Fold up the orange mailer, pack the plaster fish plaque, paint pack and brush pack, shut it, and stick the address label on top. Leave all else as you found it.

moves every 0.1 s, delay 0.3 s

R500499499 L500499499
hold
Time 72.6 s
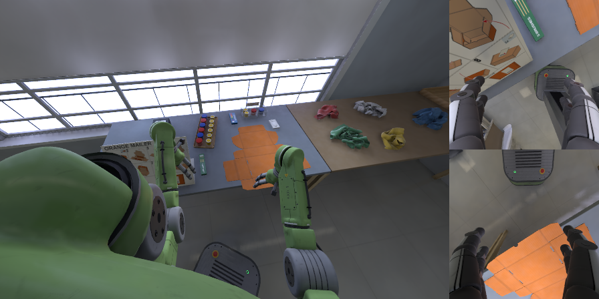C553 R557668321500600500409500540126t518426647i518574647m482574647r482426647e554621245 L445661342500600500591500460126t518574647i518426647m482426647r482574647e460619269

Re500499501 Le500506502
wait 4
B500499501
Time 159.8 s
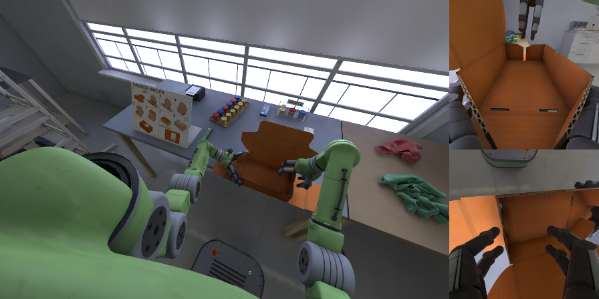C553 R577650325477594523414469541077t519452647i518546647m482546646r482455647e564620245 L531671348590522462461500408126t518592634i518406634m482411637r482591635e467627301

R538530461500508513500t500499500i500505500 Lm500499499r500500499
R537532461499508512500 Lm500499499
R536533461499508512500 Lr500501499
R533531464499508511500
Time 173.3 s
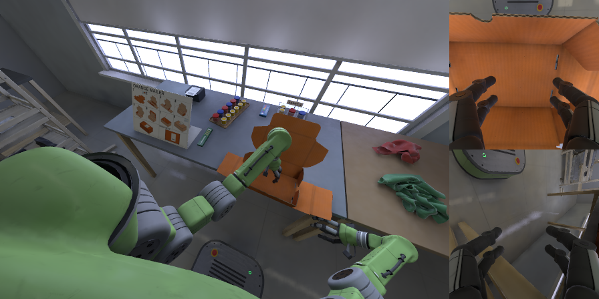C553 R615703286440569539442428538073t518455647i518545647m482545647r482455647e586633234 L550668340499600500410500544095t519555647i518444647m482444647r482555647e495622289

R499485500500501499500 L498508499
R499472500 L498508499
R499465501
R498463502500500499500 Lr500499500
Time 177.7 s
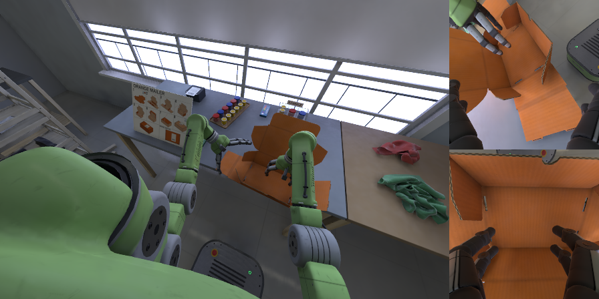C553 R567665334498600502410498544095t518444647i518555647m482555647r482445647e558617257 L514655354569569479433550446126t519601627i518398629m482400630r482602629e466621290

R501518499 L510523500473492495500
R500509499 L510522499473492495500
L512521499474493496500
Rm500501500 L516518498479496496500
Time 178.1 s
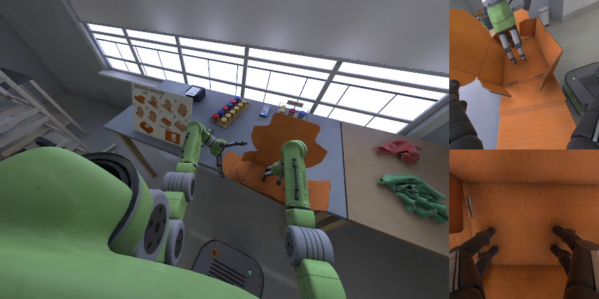C553 R567677334500600500410500544095t518444647i518556647m482555647r482444646e557622258 L516664355578551465446529421126t519601627i518398629m482400630r482602629e464619299

L521514496485498496500
Rr500502501 L526510493491501496500
Ri500501500 L528506492496503497500
Rt500501500e500501500 L519502494e508511498
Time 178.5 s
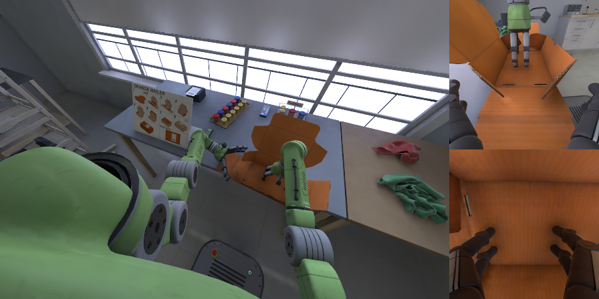C553 R567677335500600501410499544095t518444647i518555647m482555647r482443646e558622258 L522671355584532457454503411126t519601627i518398629m482400630r482602629e465619311

hold
Rr500502501
hold
L500500500500500499500
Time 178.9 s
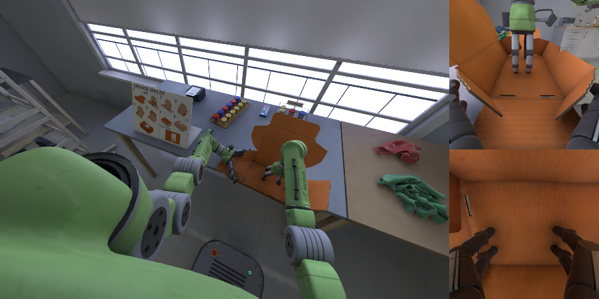C553 R567676335500600501410500544095t518444647i518556646m482555647r482444646e558621258 L530673352584526453451500413126t519601627i518398629m482400630r482602629e469619315

Rr500503501
L504500501500502499500
Rr500503501 L511500504500506499500
Rm500501499r500503502 L514499501499507499500
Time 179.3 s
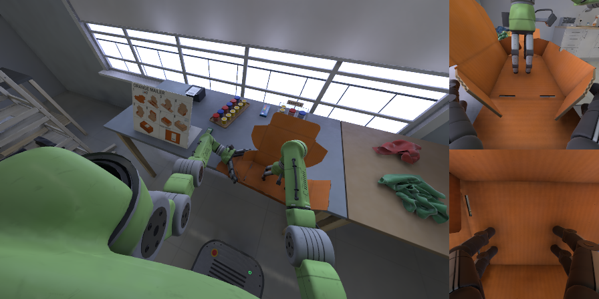C553 R567676335500600501410500544095t518444647i518556646m482555647r482444646e558621258 L530672353584526453451500413126t519601627i518398629m482400630r482602629e469621314

L512499494499505500500e509497506
Re500505500 L504500486e502509486
Rm500500501 L497500481501501500500e496516475
L497500481500498500500
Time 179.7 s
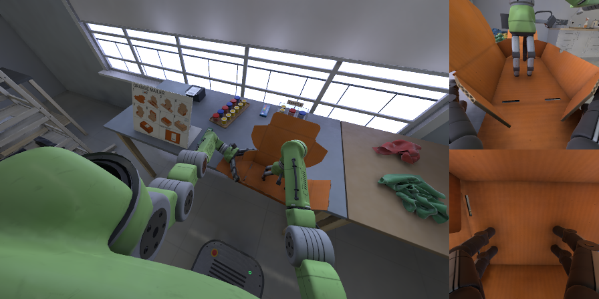C553 R567676335500600501410500544095t518445647i518556646m482556646r482444646e558621258 L534672353581524447445500416126t519601627i518398629m482400630r482602629e472617321

Rr500504501 L505501485499493499500
Rm500499500 L510500492499492498500
Ri500501501r500505501 L511500500499494499500
L509500503i500501501
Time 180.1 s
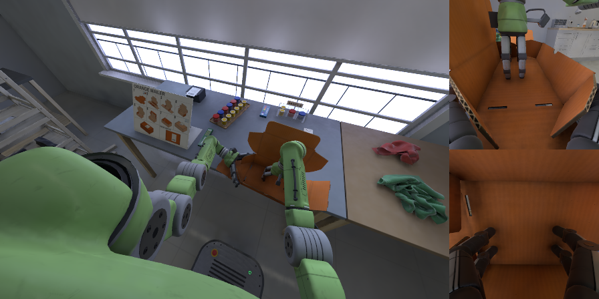C553 R567677335501600501410500544094t518445647i518555646m482556647r482443647e558623258 L534674346582524448446500416126t519601627i518397628m482400630r482602629e472624312

Rm500499500 Li500501501
hold
L502499500
Lm500507504r500493504
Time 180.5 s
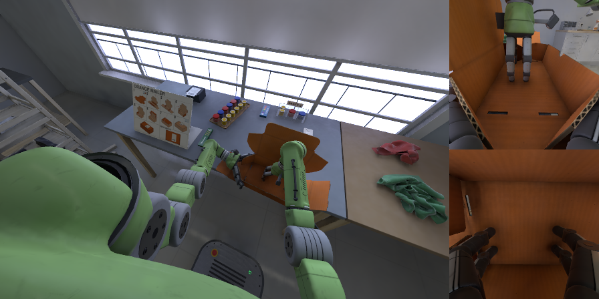C553 R567677335500600501410500544095t518445647i518556647m482556647r482444647e558623259 L538674347586522454453500412126t519601627i518397628m482400630r482602629e471627307

Rr500505501 Li500501501m500512508r500487508
Lm500513508r500487508
Lm500511508r500501500
Lt500495504i500508507m500505503r500493505
L501500499501500500500r500492505
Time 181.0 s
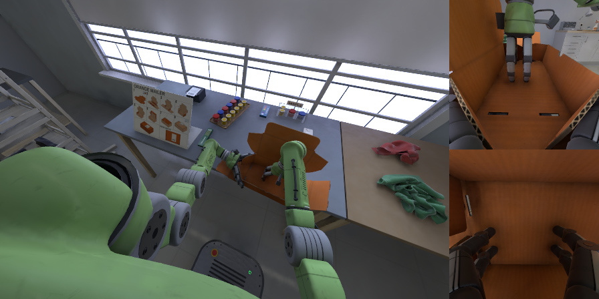C553 R567677335500600501410500544095t518445647i518556647m482556647r482444647e558623259 L538674347586522454453500412126t519601627i518397628m482407635r482594633e471627307

Lt500496503i500506504m500505502r500491505
Rr500506501 L502500499i500502501m500505502
Lm500506503r500493504
hold
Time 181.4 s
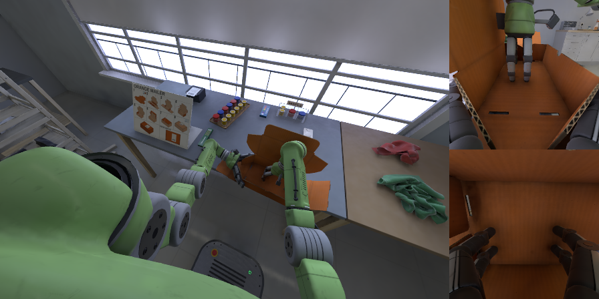C553 R567677335500600501410500544094t518445647i518556647m482556647r482444647e558623258 L537674347586522454453500412126t519598630i518401631m482410636r482593635e471627307

Lt500501499
hold
R500500497 Lt500498501i500505504m500504503
R499485496500500501500 Lt500497502i500506504m500505503r500492505
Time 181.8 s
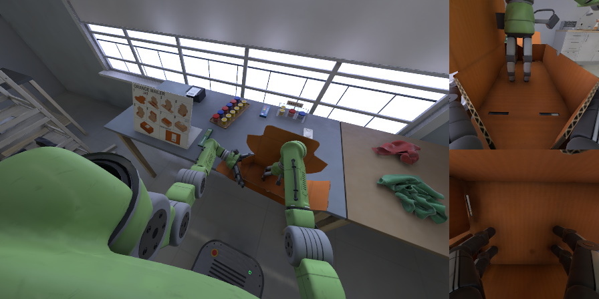C553 R567677335500600501410500544095t518445647i518556647m482556647r482444647e558623259 L538674347586523454453500412126t519597630i518402632m482410636r482592635e471627307

R500467498504499503500t500505500i500494500m500494500r500506500 Li500507505m500507504r500491506
R501452499509497506500t500510500i500490499m500489500 Lt500498502r500490506
R506448498514495509500t500509500i500490499m500495500r500503499e508493487 Lm500507504
R512447497516495511500t500501500i500496500m500495500r500504500e511496486 L499500498500499500500t500498502i500505504m500508504r500489506
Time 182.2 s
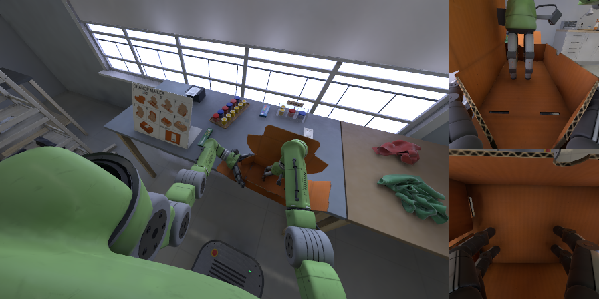C553 R566673334499600501410499544095t518445647i518556647m482555647r482449647e557622257 L537673346586523454453500412126t519595631i518405634m482411637r482592635e471627306

R523451492517495513500t500498500i500497500r500504500e515495484 L498500498500498500500t500497501i500507504m500509504r500488506e499501500
R536457486517495514500t500499500 L498500498500497500500t500497502i500508505m500510505r500487507
R545468479514496515500t500503500 L497500498501496500500t500497501i500509505m500511505r500485507
R551478475510497515500t500504500i500493500m500493500r500506500 L497500498501496500500t500497502i500509505m500512506r500484508
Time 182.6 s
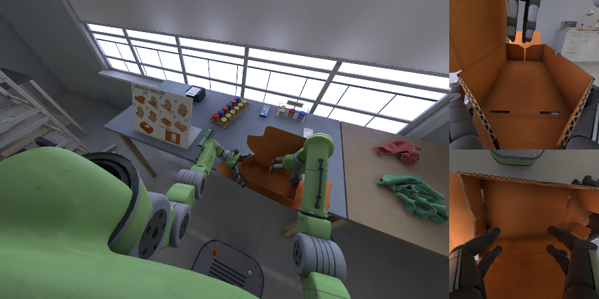C553 R570652334485597521409479536078t518453647i518547646m482547647r482453647e560619252 L537673346586523455453500412126t519593633i518406635m482413638r482591636e471627306

R554488473507497514500t500501500i500500501m500499500r500501500 L497500499500497500500t500497502i500510506m500514506r500482509
R556498472504497514500t500501500i500501500m500501500r500499500 L497500499500497500500t500497502i500510506m500515507r500481509
R554504471502497514500 L497500499500497500500t500496502i500511507m500517507r500479510
R551508469501498513500 L497500499500497500500t500495503i500512507m500518507r500477510
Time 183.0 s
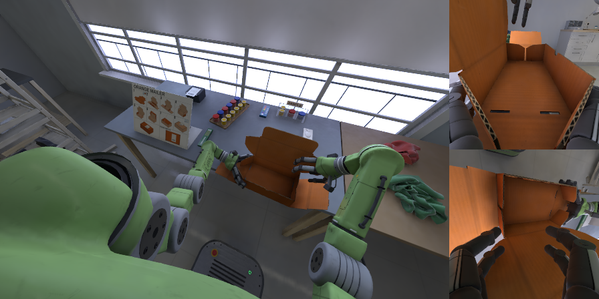C553 R588640326464586536415454525071t518455647i518542646m482543647r482457647e569616245 L536674346588523459458500409126t519590634i518410637m482414638r482591636e469629302

R544514467500500512500 Lt500495503i500514508m500519508r500475511
R535521465498501511500 Lt500494503i500515508m500520508r500474511
R526527465497502509500 Li500516508m500521508r500473511
R520530467497503507500
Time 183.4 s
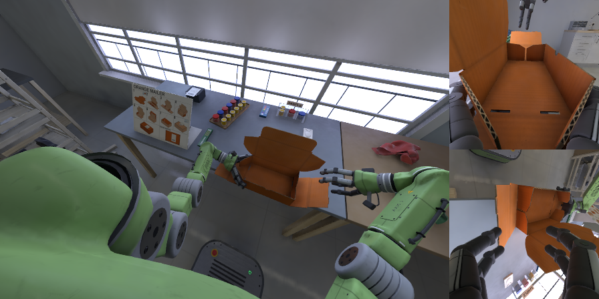C553 R610642314446576538425437520073t518455647i518544646m482545647r482456647e582610244 L535674346590523462461500408126t519590635i518410637m482415639r482591636e468630299

R512533472497503505500
R503534479496502503500e503509494 Li500514507e500501501
R498528486
R498514494
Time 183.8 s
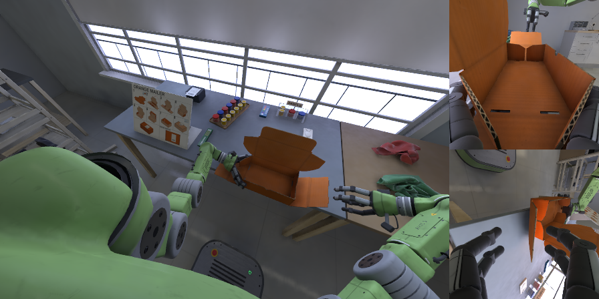C553 R621653300438569537435428524073t518455647i518545646m482545647r482456647e591608241 L535674346590523462461500408126t519589635i518411638m482415639r482590636e468631299

hold
R499499500
Li500513507m500522508
R495505499499501500500 Lr500473511
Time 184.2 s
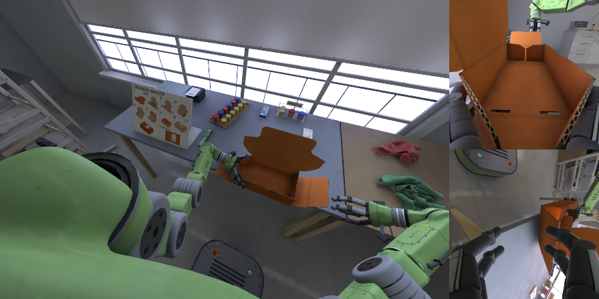C553 R621663296437569536436428527073t518455647i518545646m482545647r482456647e592612239 L535674346590523462461500408126t519589635i518411638m482415639r482590636e468631299

R487515499499502499500
R479518501500502498500 Lm500521508r500472512
R475510505500501497500
R474497510
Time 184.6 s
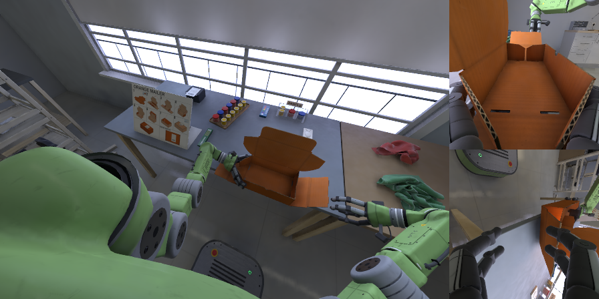C553 R620664295437569536437428528073t518455647i518545646m482545647r482456647e591612239 L535674346590523462461500408126t519589635i518411638m482416639r482590636e468631299

R473486514500499499500 Li500512507
R474480517501497499500
R474479519501496500500 Lr500471512
R474482521501496501500
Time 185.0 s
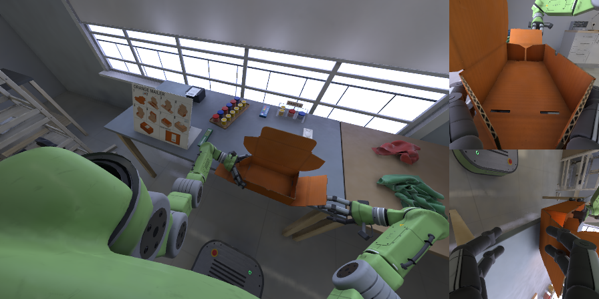C553 R610667298440572536434430529073t518455647i518544646m482545647r482456647e582618236 L535674346590523462461500408126t519589635i518411638m482416639r482590636e468631299

R474485522501497502500i500501500
R475489523
R476493523502499500500
R476498520t500499500i500503501m500502500r500499500
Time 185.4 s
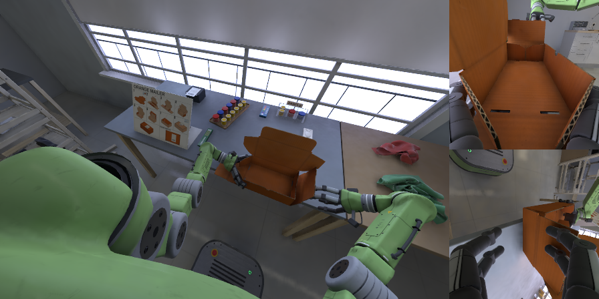C553 R599659307439571534433430525073t518455647i518544646m482545647r482456647e577616238 L535674346590523462461500408126t519589635i518410638m482415639r482590636e468631299

R475501515503500499500
R474506511503501498500t500499500m500501500 Lt500498502i500506504m500511505r500486508
R475511509502501496500t500501500m500499500 Lt500499500i500500501m500500501r500500501
R481511506502501495500t500501500i500505500 Lt500501499i500500499m500499499r500501499
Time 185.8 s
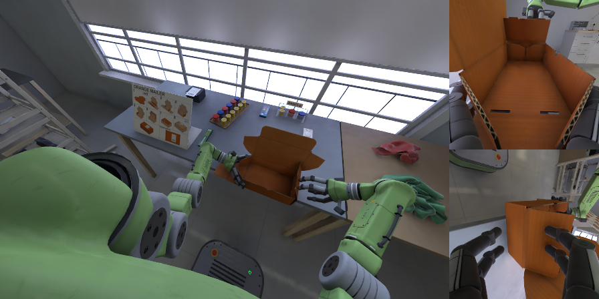C553 R589657316438571534433430523071t518455647i518542646m482545647r482455647e574616240 L535674346590523462461500408126t519589635i518410637m482415639r482590636e468631299

R490506503 Lt500501498i500500499m500499499r500500499
Lt500505497i500494495r500500499
R500500499500500500500 Lt500502500i500498499m500505503r500496503
R500500499i500499500 Lt500498503i500503503m500510506r500493505
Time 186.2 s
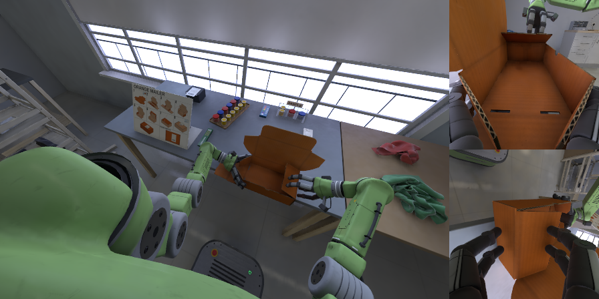C553 R581660319442573537429433521075t518455647i518547647m482545647r482455647e568620237 L535674346590523462461500408126t519590634i518408636m482413638r482593634e468631299

Lt500496504i500507505m500511506r500491506
Ri500497500 Lt500497502i500504503m500509505r500492505
L500499499t499500500i500500499m500506503r500495503
Ri500497500 Lt499500500i500499500m500503502r500498502
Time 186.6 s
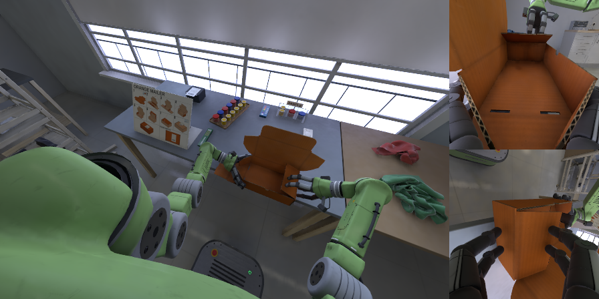C553 R581661319442572537429433521077t518455647i518548647m482545647r482455647e568621237 L535674346590523462461500408126t519592634i518407635m482414638r482592635e468631299

Ri500496500 Lt501500500m500501500r500500501
Lt501501500i500499500m500499500r500501500
Ri500495500 Lt500502498i500499499m500499499r500501499
Lm500499499
Ri500495500
Ri500495500
